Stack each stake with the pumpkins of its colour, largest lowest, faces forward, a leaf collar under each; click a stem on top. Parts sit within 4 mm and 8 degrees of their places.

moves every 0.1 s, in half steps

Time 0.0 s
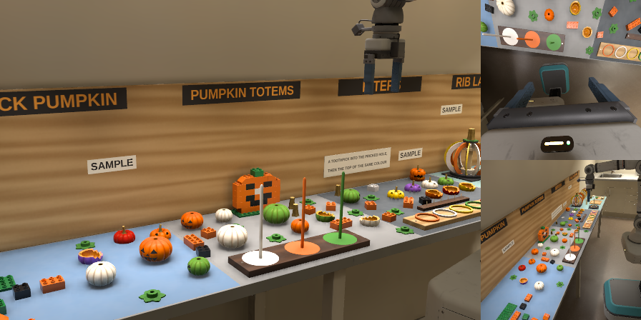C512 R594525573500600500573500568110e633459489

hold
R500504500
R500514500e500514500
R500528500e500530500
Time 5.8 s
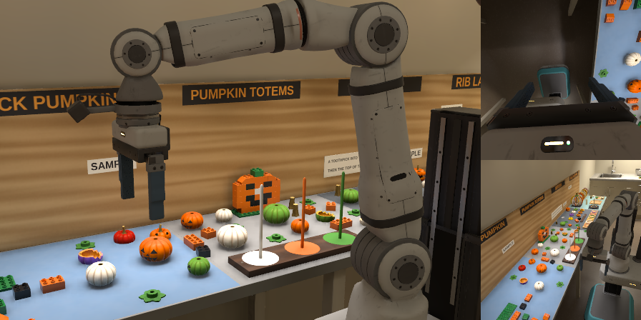C512 R466559442500600501447500585110e557493464

B478529503
R503498502 B465527513
B458525519
B455525520
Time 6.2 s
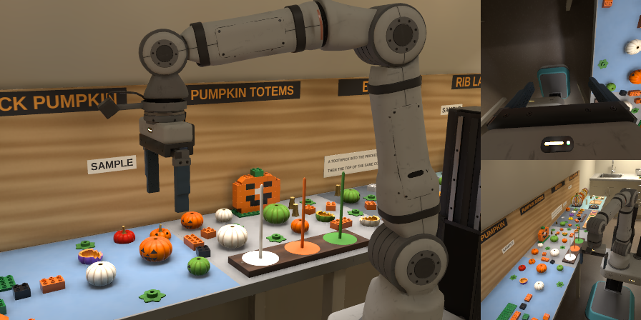C512 R477558451500600500450500586110e567493471

B457524520
B464524520
B475523520
hold
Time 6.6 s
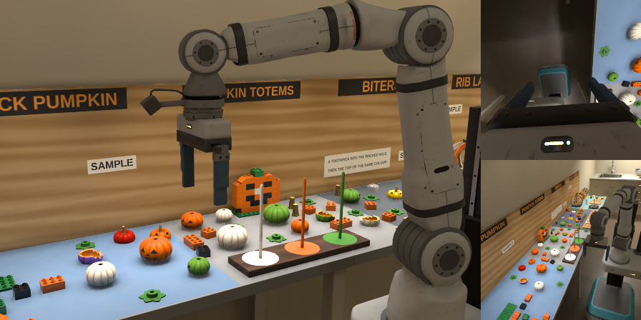C512 R490558459500600500450500586110e580493478

hold
hold
hold
hold
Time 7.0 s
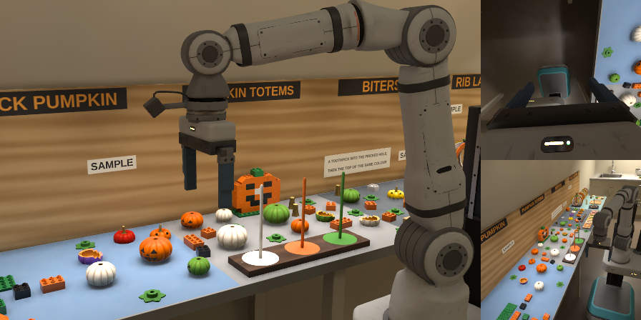C512 R491559456500600500447500585110e581493478

hold
hold
hold
R499496502 B500500500
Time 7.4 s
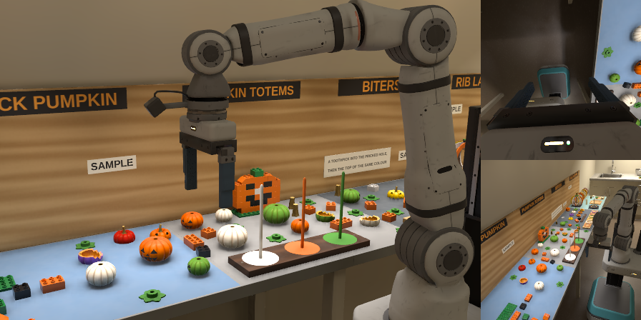C512 R491558456500600500447500585110e581493478

R493482509
R484468523499504502500
R463464553496510505500
R443468578497514508500
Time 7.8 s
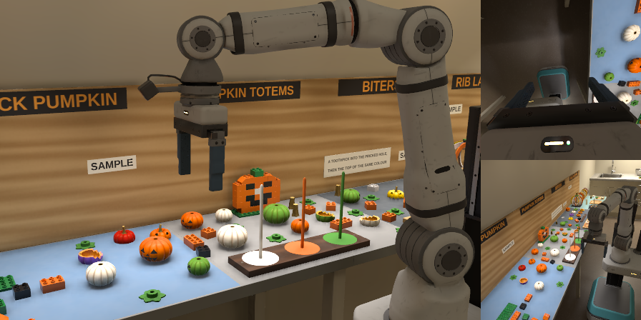C512 R487553461499600499450500587110e580493479

R432490592495518509500
R431514593496522512460
R431530593496524515460
R431538590496526515460
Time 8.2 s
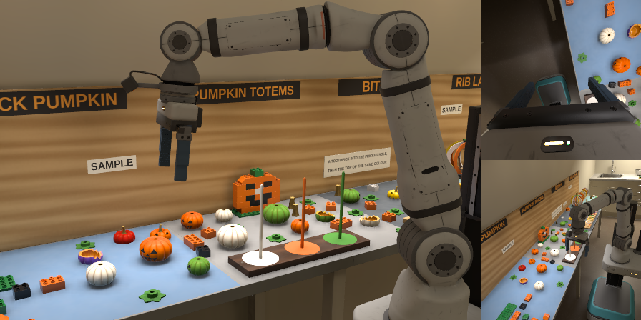C512 R471555482489599496465500594104e572494482

R432544589496526515460
R432550589496526515460
R433552587499526514460
R434554586499526514460
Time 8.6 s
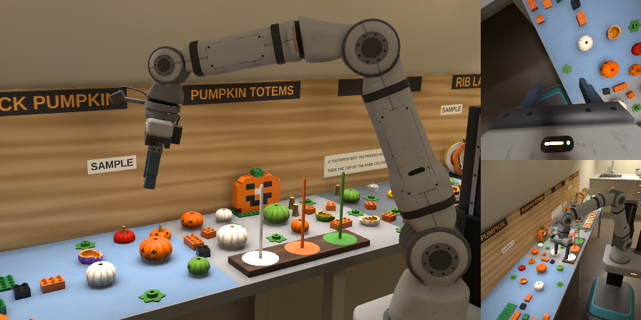C512 R457566501479598497483500599068e562498487

R434554586499526514465
R433554587499526517500
R434554586500526516500
R434554586500526516500
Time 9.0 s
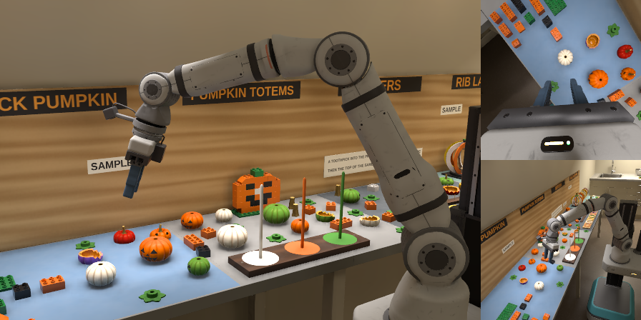C512 R446575517470595500500500600038e552503494

R434554586502526517500
R433554587503526515500
R434554586503526515500
R432556586503526515500
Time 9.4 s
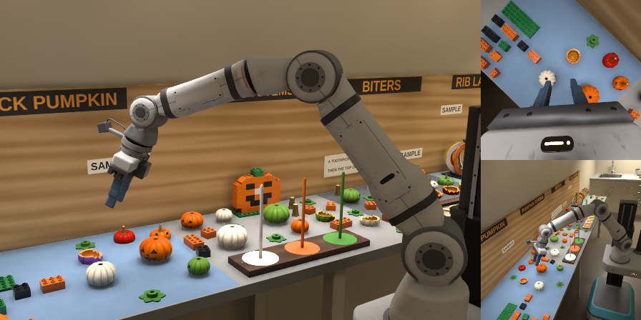C512 R430588537460591508521500598038e541511501

R433554585505526517500
R434554586506526515500
R434556586506526515500
R433556585506526515500
